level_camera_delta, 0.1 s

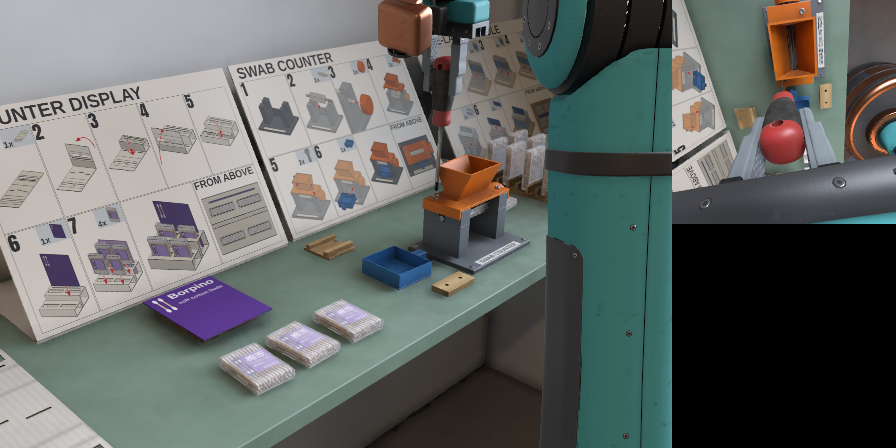R 155 234 1086, 0 100 0, 78 0 -63, 32. Camera 500, 0 39 92, 100 0 0

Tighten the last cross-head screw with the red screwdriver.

R499504499500499500490
